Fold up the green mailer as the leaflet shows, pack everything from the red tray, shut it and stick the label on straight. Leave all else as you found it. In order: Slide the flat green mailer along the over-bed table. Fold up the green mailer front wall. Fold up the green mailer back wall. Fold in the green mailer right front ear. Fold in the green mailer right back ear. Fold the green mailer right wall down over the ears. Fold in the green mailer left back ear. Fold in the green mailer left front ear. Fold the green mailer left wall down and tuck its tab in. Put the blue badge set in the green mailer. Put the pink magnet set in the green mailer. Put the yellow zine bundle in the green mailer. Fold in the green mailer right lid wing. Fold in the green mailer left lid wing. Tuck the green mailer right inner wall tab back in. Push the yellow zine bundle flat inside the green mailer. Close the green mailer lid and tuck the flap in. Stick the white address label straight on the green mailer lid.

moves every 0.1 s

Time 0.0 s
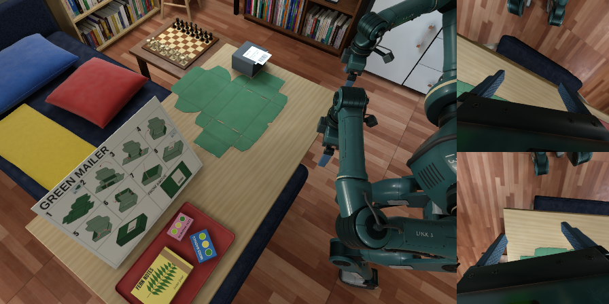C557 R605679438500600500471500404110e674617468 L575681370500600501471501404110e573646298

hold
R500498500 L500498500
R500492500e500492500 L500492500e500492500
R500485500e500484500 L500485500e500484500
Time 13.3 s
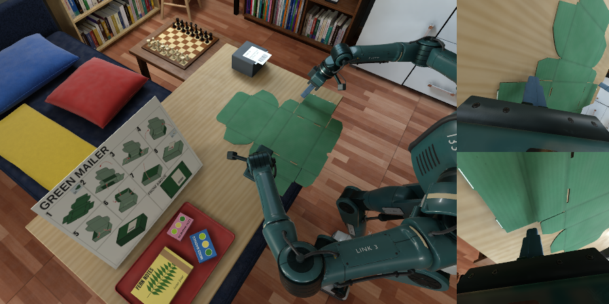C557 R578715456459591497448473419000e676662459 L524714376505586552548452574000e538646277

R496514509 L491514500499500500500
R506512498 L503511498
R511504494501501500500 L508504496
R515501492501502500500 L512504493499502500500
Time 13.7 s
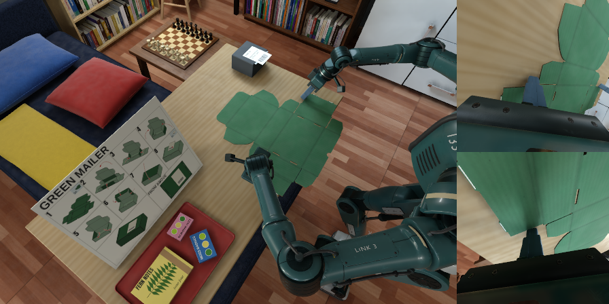C557 R580718455459591498448474419000e677663458 L525716376505586552548453574000e538648278

R517501491500502500500 L514504493499503499500
R514501492500502500500 L512504495
R509501495 L509504496499502499500
R505501498
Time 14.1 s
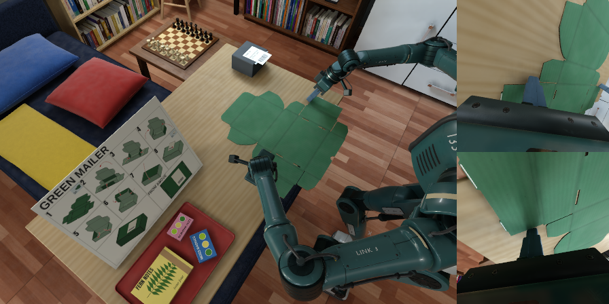C557 R585718452458591499446474420000e683662459 L528716374506586551551453572000e539648276

R502501499 L505504498
hold
hold
R499482498488503503540 L503498500506506496540
R501464493477505506540 L501491502513512493540
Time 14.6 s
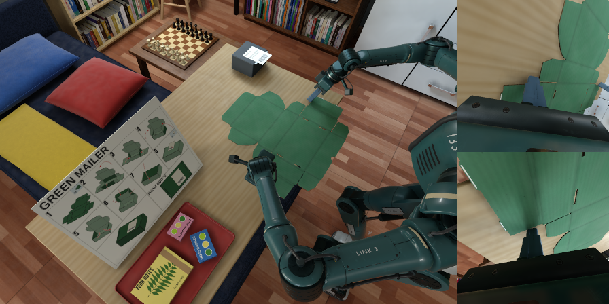C557 R586718452458591497446472421000e684661459 L528716374508585552551452571000e539649275

R512466479474506508540 L497486502516514493540
R524481462474506509534 L496484503516514493534
R531489454475506509500 L495484504517514493500
R533491453475505508500 L495484505517514494500
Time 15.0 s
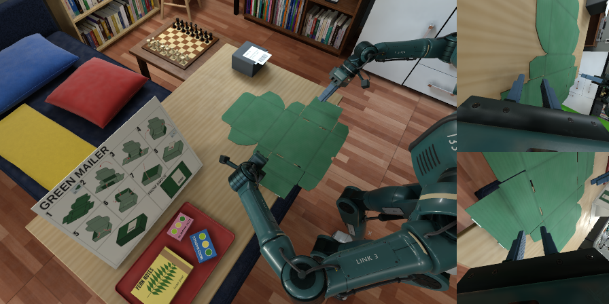C557 R592706441446578469444439444031e699656458 L527710375528569566557432547034e541655273

R533491452474505508500 L494486506517513494500
R532491454475505508500 L495486506516513494500
R524494465480504507500 L496489505512510495500
R516497475486503505500 L497493504509507497500
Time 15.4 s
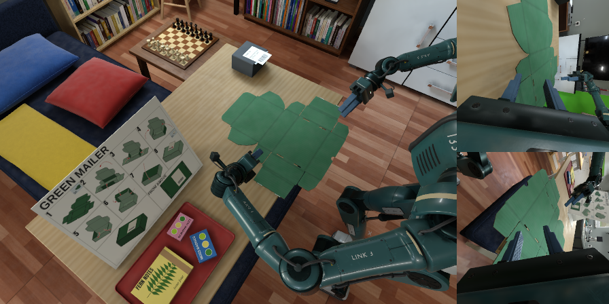C557 R607702421435556449449418474042e714648454 L524704377547549573557419517046e542662279

R512498481489502503500 L497495503507506497500
R512498482490502503500 L498495502506505497500
R511499482490502503500 L498496503505505498500
R507501483491501503500e508509494 L498497503505504498500
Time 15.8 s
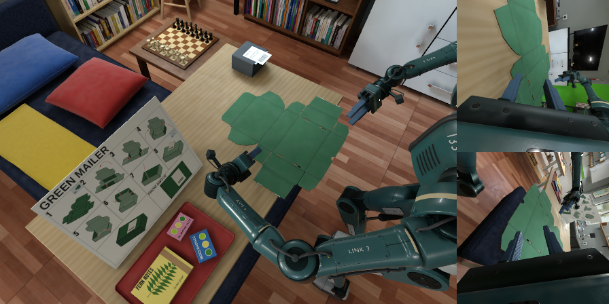C557 R612701412430544443453413490042e718644452 L523702378556539573554416504046e542664285

R504505488493501503500e512524488 L498497503504504498500
R504508492494501502500e512527486 L498497502503503499500
R504509494494502501500e510522487 L498496502504503499500
R503508493494502501500e508518489 L498497501504503499500
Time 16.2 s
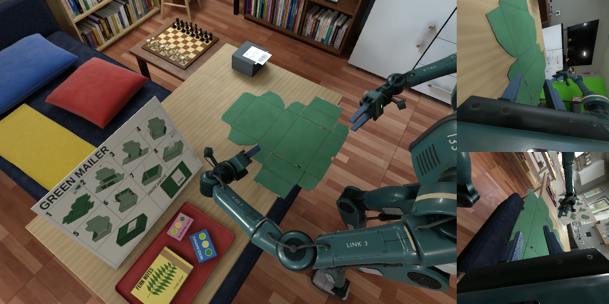C557 R614703407427535441456410502042e722654448 L523700380561532572552414495046e542665290

R502507492494501502500e507520488 L498497501503503499500
R502507492494501502500e507522486 L499497502503503498500
R503508492494502502500e508521484 L499497502504503498500
R503508492494502502500e507520483 L499497502504503499500
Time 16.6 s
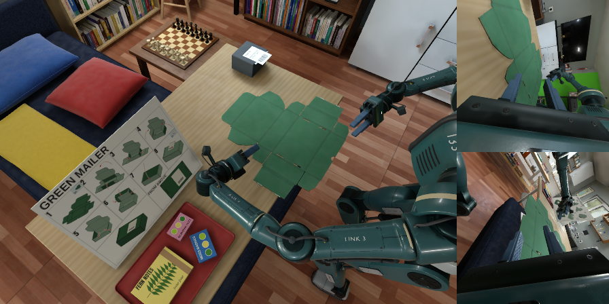C557 R615706404425527440459410511042e726663441 L522699380565527571549414487046e542665295

R499513491493501502500e504528479 L497496502505504498500
R496521489492501502500e500538473 L496494504507506497500
R494525488491502503500e498543466 L496494504508507497500
R495523489492502502500e497537466 L498494503506505498500
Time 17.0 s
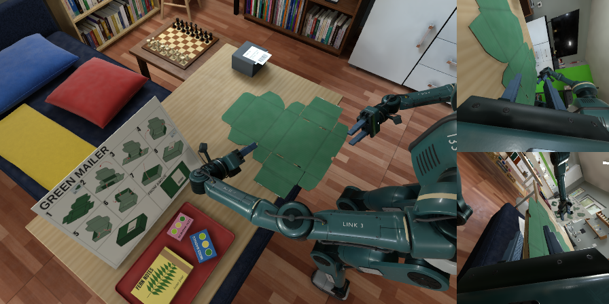C557 R614714399423517439462410523042e726678430 L520696381572518568544414475046e544664310

R497514493496501501500e498521479
L501499500e502498511
Le501499506
hold
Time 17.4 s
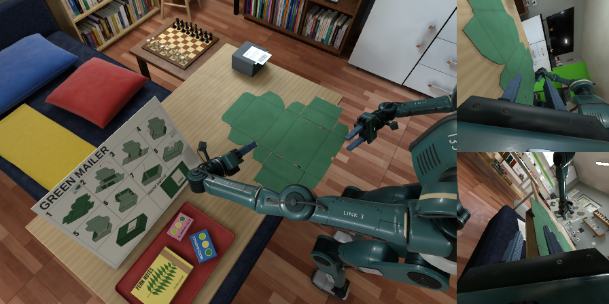C557 R613718397422514439464411526042e725683424 L520696382573515567543414472046e546662318

L500500500500500500500
R498500501 L501500500
R490500507e492508499 L501500499
R482500513e485515497 L501500499
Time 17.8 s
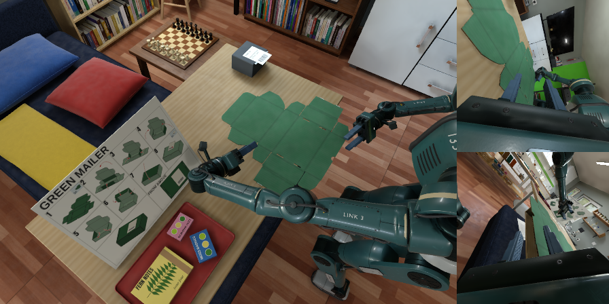C557 R611718399422514439463411526042e724685424 L521696382573515567543414472046e545663316

R478499516e480518497
R479498515499500500460e481515498
R488495509500500500460e489507501
R497493503500500500460
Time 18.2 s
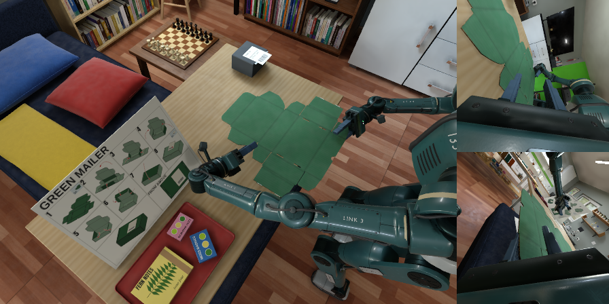C557 R604717404422513439464411527038e717690423 L521696381573515567543414472046e545664314

R500494500500500500466
R501497499499500499500
R502500499497500495500
R502502499493500490500
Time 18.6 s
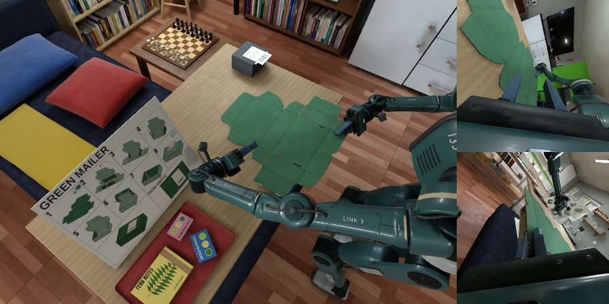C557 R604715404422514439463411528008e718689425 L521696381573515567543414472046e545664314

R500504500490500485500
R498506501488500482500
R497509502488500481500 L500501500
R496510503488500482500
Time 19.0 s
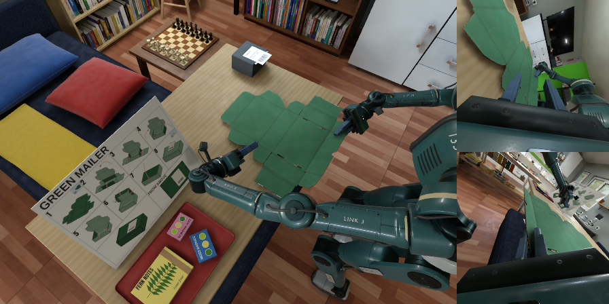C557 R603716404426520436444428541008e715686431 L521696381573515567543414472046e545664314

R497510503491500485500
R498508502494500488500
R499506501497500492500
hold
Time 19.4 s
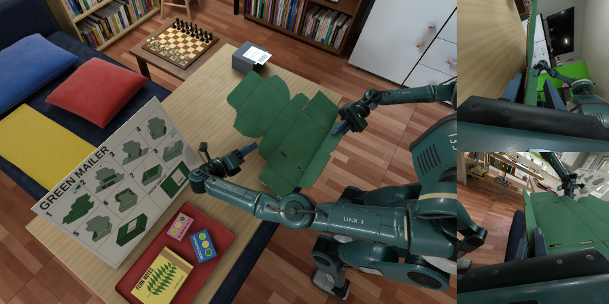C557 R602717405429523434435441548008e713684434 L521696381573515567543414472046e545664314

hold
R500507500
R500509500
hold
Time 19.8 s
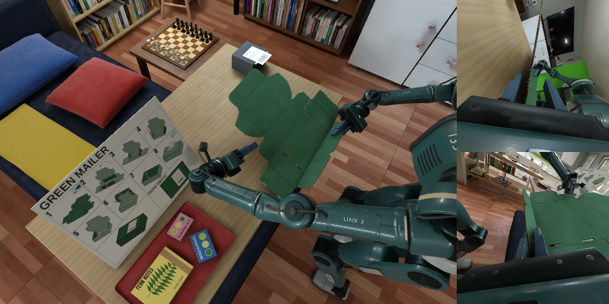C557 R602718405429523433435441548008e713685434 L521696381573515567543414472046e545664314

hold
hold
hold
L506502502500499500500
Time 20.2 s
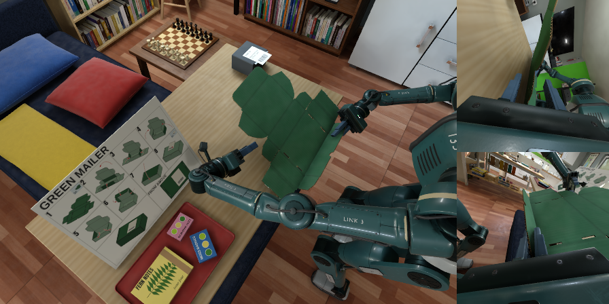C557 R602718405429524433435441548008e713685434 L521696381573515567543414472046e545664314

L513504503500498500500
L516505502501497500500
L517503505501497500500
L522504514500498500500
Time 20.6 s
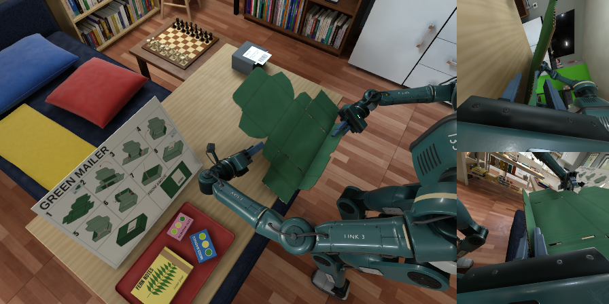C557 R602718405430524433435441548007e713685434 L528697383570515569545415473046e546672300

L528506524
L530507529
L528505527500500500460
L517503517500500500460
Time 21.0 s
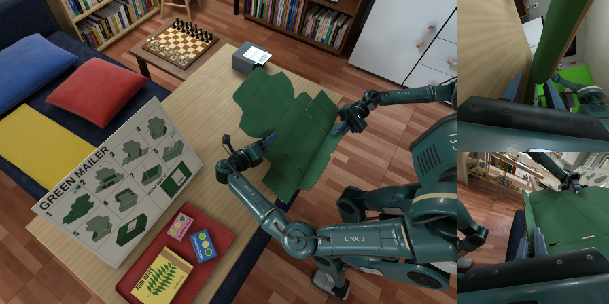C557 R602718405430524433435441548007e713685434 L540699394570515570545415474045e549676300

L505501506500500500460
L500501500500499500464
hold
L499501500500500500500
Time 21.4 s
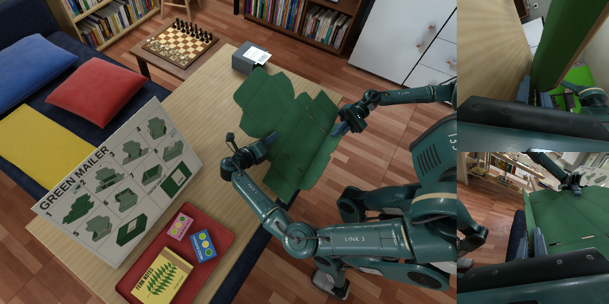C557 R602718405430524433435441548007e713685434 L541700395570516570545415474010e549677300

hold
hold
hold
hold
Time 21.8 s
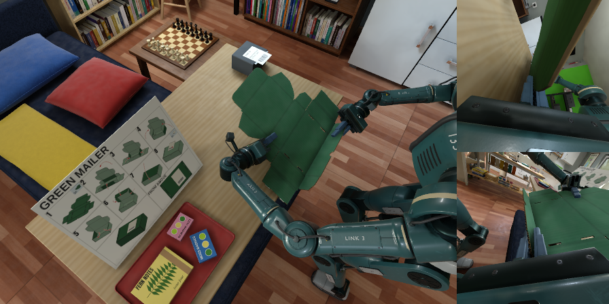C557 R602718405430524433435441548007e713685434 L541700395570515570544415473003e549677301

R500504501500500498500 L499501501500499502500
R500502501500498499500 L498503501506499511500
R501500500501496499500 L497505502512500519500
R501499499501497500500 L497507502514500523500
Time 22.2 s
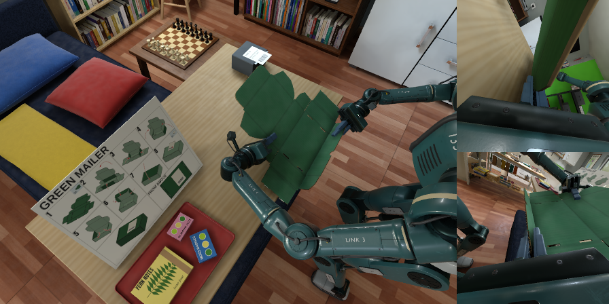C557 R602717405431525432434440545005e712684435 L541700396568517571555424465003e550677299

R501499499500499501500 L499508502515500525500
R502498498 L501510500516500526500
R502497498500500500500 L503512499516500526500
R501496498500500501500 L505513497516499525500
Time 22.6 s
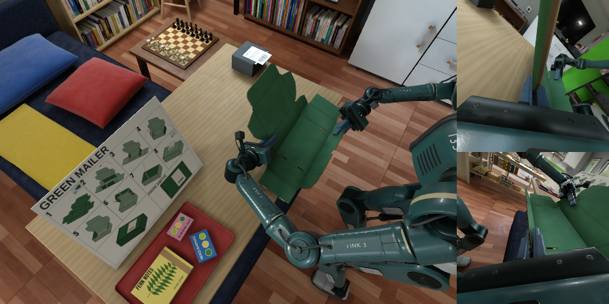C557 R603714405431524432435438544004e713683435 L542703395562523575576457451005e551680294

R501496497501501501500 L507513496516499525500
R501498497 L507509496517500524500
R501501499500501500523 L506503496517500522500
R501500502 L503501498511499514500
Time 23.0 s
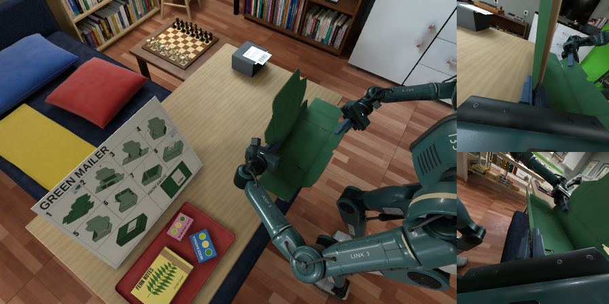C557 R603713404429523433437436544006e714683435 L545706394554526580583496444005e554684287

R500497503501501500500 L501502499505499506500
R495495495506504500500 L500503500
R490495485512508501500
R488494479515510501500
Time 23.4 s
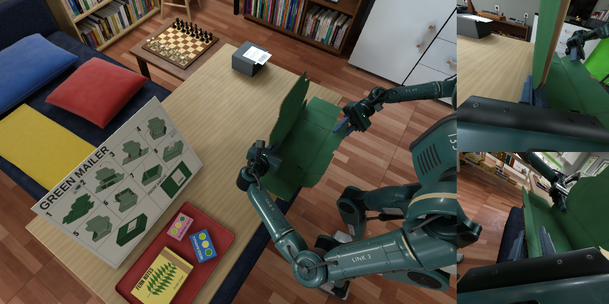C557 R601711401425529440440431541026e715680437 L545706393553526581583502445004e555685285

R488494479513510501500e491480522
R488494481508507500500e487492515
R487496482503504499500e489514496
R486499482502504498500e492532479
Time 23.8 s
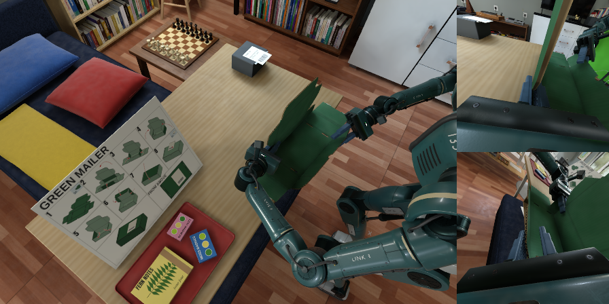C557 R597709393420536452444426538027e712677442 L544706393553526581583504444007e555684286

R484499483502505498500e492539469
R482499483501505497500e487540466
R475498479498505491500e470544464
R468496476493505483500e450544467
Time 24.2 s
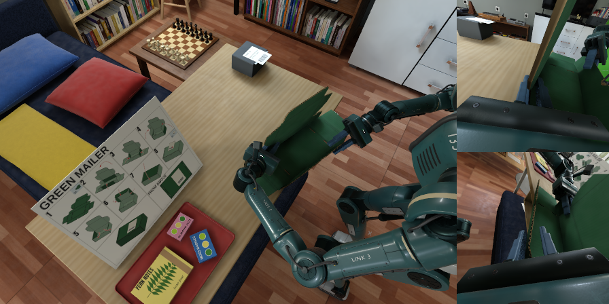C557 R592708385421544458440431541029e707693429 L543706392552526581583505445015e555684285

R466495487486504474507
R472496498479502468500e431508509
R477494506482500473500
R477493508488500485500
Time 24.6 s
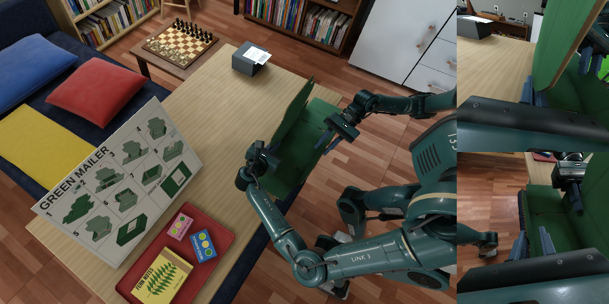C557 R581706383439561449423467554026e680699429 L544706393553526581583504444004e555685285

R479496509495500493500
R479501511498501498500
R480507511
R482511511
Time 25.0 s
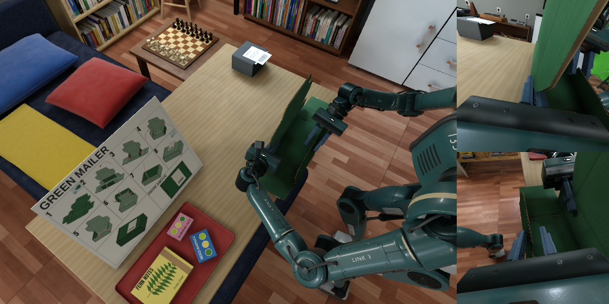C557 R573706386446562443419480555029e671697430 L544706393551525582584505446003e555685285

R484516512
R485520511
R492510505 L505503500
R494509505
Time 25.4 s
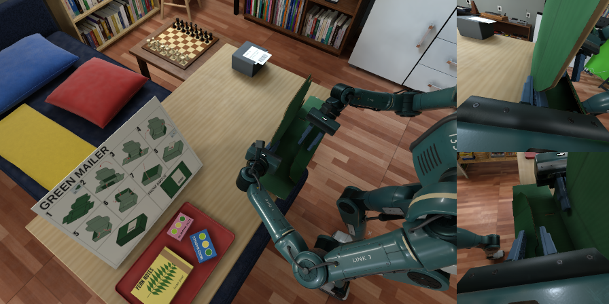C557 R569709389446562443419480555029e669697430 L544706393550527582584505447003e555685285

hold
hold
hold
hold
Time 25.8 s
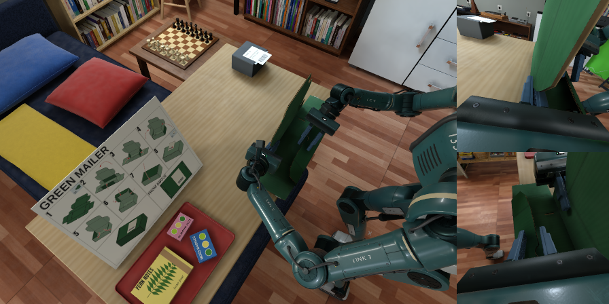C557 R569710389446562443419480556029e669697430 L544706394550527582584505447003e555685285

R513494498
R531483495503501499490
R542479503504501494474
R545481516505501489500e520486519
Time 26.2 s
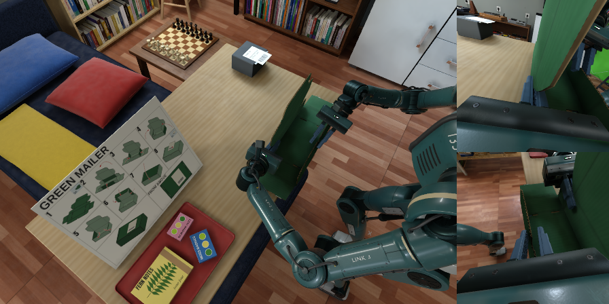C557 R577705388446564445420480556020e676696433 L544706394551526582584504446003e555685285

R546486524506501486500e519482521
R546491527506501485500
R545495530506501484500
R543500532505500485500
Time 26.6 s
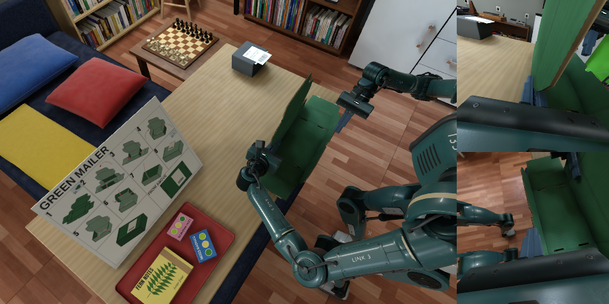C557 R599699400461580454418493557000e686687443 L545706394552526582584504446003e555685285

R539511533503500489500
R533522531502500494500
R518526521
R503525512
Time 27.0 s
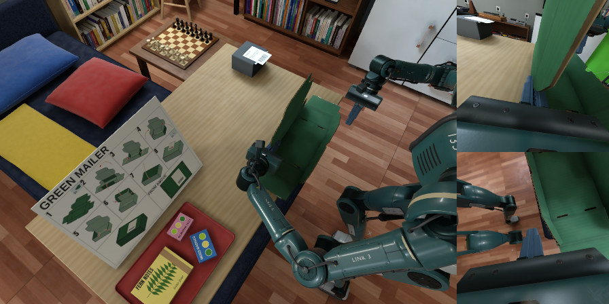C557 R612706412469585456418499557000e700679445 L545706394552526582584504446003e555685285

R493517516
R490509523500500500520
R489506521e490504500
R489506514500500500536
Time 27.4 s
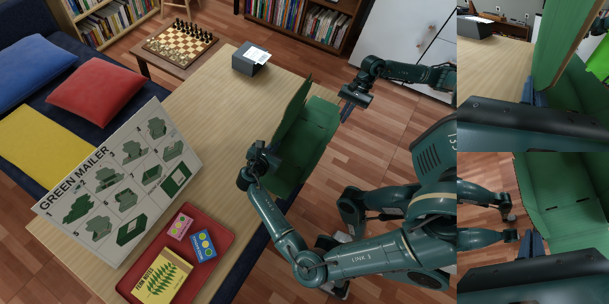C557 R608712420469585456418500557007e698681445 L545706394552526582584504446003e555685285

R486504503
R483502494501500499531
R481501488
R481500485500500500500
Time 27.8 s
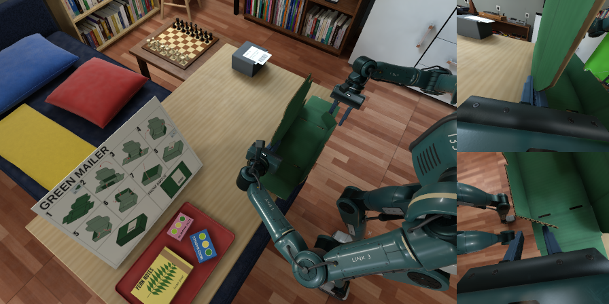C557 R602713419470585457418500557039e690684444 L545706394552526582584504446003e555685285

R484500483
R486500481500500500486
R490500480
R493500480500500501475
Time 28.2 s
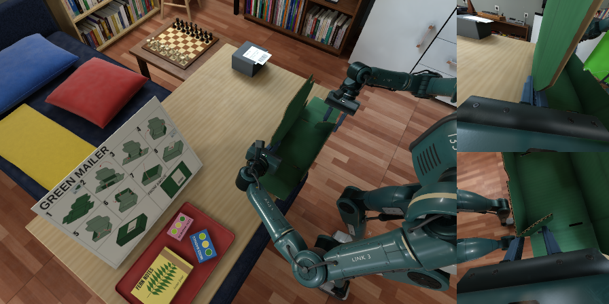C557 R596713412470585457418500557037e683687443 L545706393553526581583504445003e555685285

R495499483
R497498486499500500482
R499498491
R501498497500500500509
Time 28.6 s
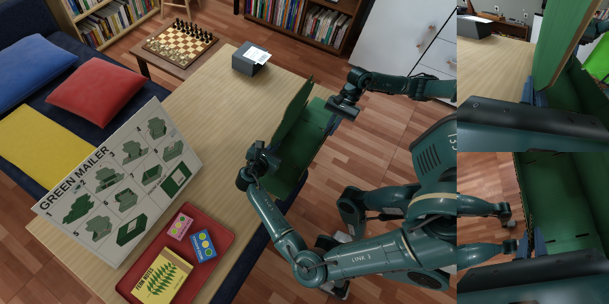C557 R594712405469585457418499557008e681689441 L545706393553526581583503444003e555685285

R501490503
R500479509500500500511e495495505
R500469514e492491508
R502466519499499500476
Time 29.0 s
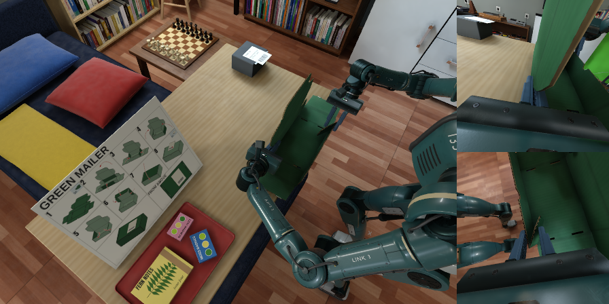C557 R595704408469585457418499557024e679686443 L545706393552525582584503446003e555685285

R503477533496498502500
R503493544492496504500
R501500549490495505500
R497502549490494506500
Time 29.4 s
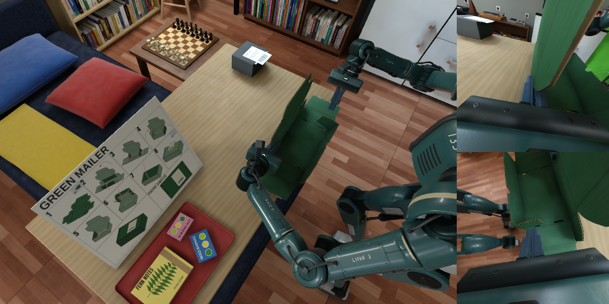C557 R596698425468579447415501553000e683681448 L545706394552526582584503446003e555685285

R487504546491494506500
R477505542491495505500
R470507538491495505500
R467509532492495505500
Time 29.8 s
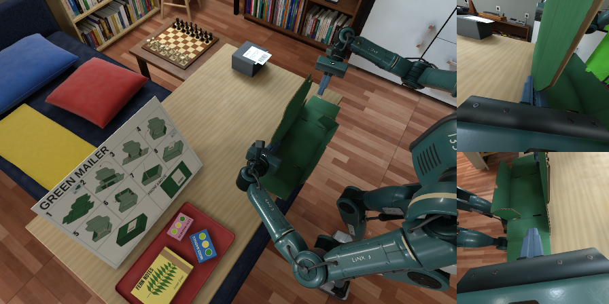C557 R589700442467569436412501547000e671679449 L545706394552526582584503446003e555685285

R468517513494496504500
R471524492497498502500
R482519488499499501500
R493508495
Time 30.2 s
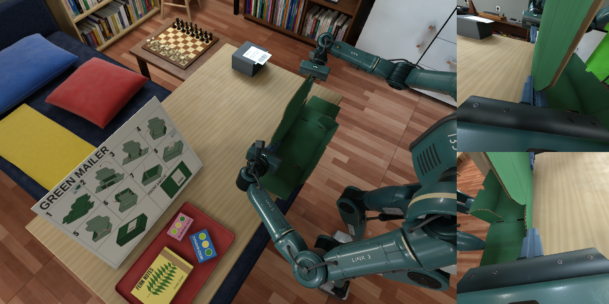C557 R576708445467561428409500542000e658678446 L545706394552526582584503446003e555685285

hold
hold
R497506493
R497512487500501499500e502511492
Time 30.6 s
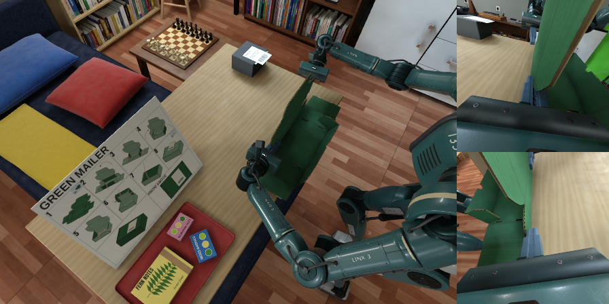C557 R575709444467561429409499542000e658679446 L545706394552526582584503446003e555685285

R506512487501505499500
R517508491503511499500
R521506489504518497500
R518505483504522496500
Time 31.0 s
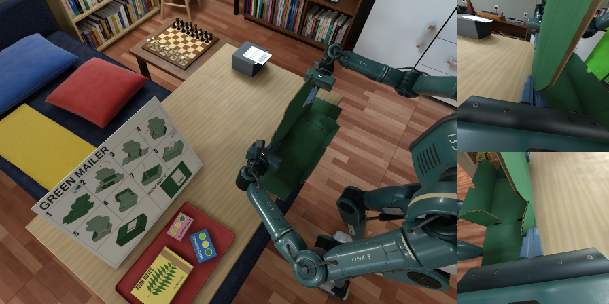C557 R580713440459564435415499552000e672686443 L545706393553526581583503445003e555685285

R511503478505524495500
R503502475504525495500e532510488
R496501473503524496500e519512486
R491500474502523497500e508513485
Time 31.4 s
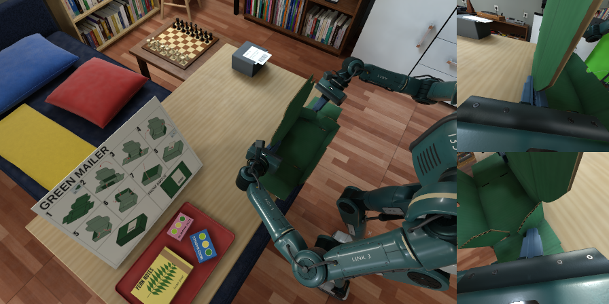C557 R583714428442571460443499582000e686691439 L545706393553526581583503445003e555685286

R486500476500523499500
R482501478499522500500
R480501485500520500500
R481500493500516500500
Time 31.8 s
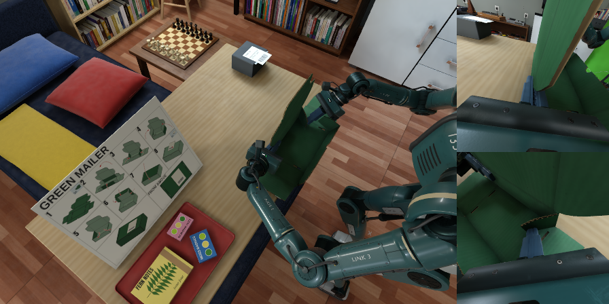C557 R577713420434572478469500595000e683697431 L545706393553526581583503445003e555685285

R485500498500511500500
R491498500500508500500
R501489499
R510477498501499500540
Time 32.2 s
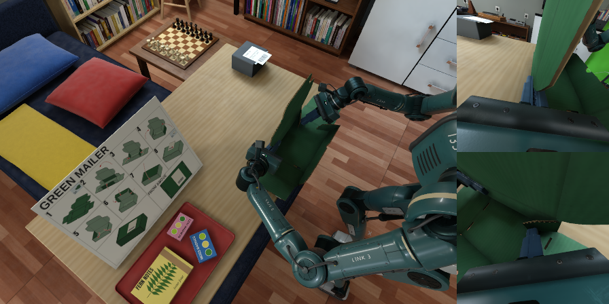C557 R572711418431572489484500599000e679700428 L545706393552525581584503445003e555685285

R516467499506489503540
R519462501511479507540
R523467507514474509540e526477526
R527476514515473509534e534474523
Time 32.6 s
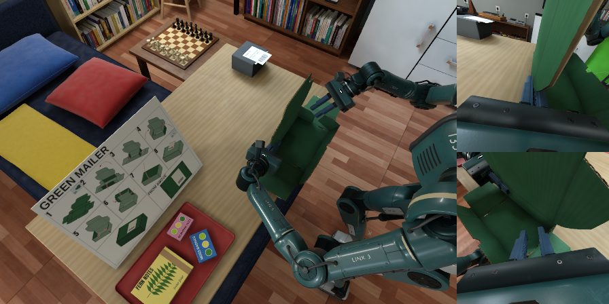C557 R581696419429568482460483590027e686692437 L545706393552526581584503445003e555685285

R530489521514473509500e543471519
R533499526514473509500e546470514
R535507527514474509500e544472507
R534513525514474509500e537478500
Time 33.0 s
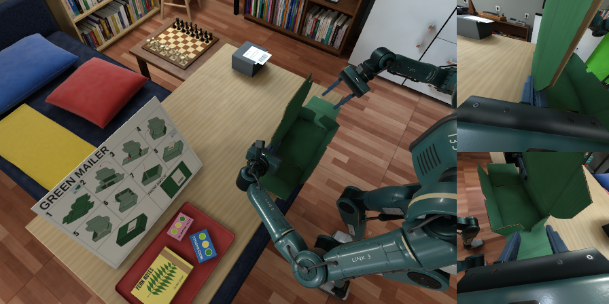C557 R595695430430564468433459562052e705680443 L545706393552526581584503445003e555685285

R534520522514473509500e529485496
R535524521515473509500e523491493
R535525520515473509500
R535525519515473509500
